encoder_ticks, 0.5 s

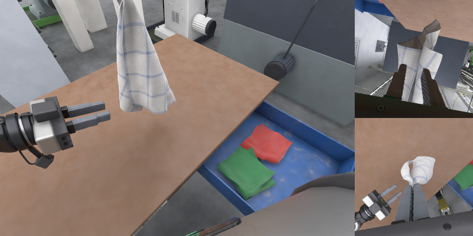R joints 124 18 -88 82 -68 102 -105, 441 -47 1262, 17 0 -99, -14 -99 -3, 2. L joints 69 65 -92 121 -24 16 -89, 399 60 1041, 26 -94 -24, 96 26 0, 26. Torso joints 464. Base. Head -19 52. Camera 111 -24 1330, 58 -20 -79, -32 -95 0
3457,2255,1045,2980,1270,3208,849,2,2828,2786,1002,3426,1771,2226,1039,26,464,0,0,2048,1833,2641

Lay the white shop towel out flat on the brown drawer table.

3457,2255,1045,2980,1270,3208,850,2,2824,2760,1005,3404,1768,2256,1032,26,464,0,0,2048,1834,2640
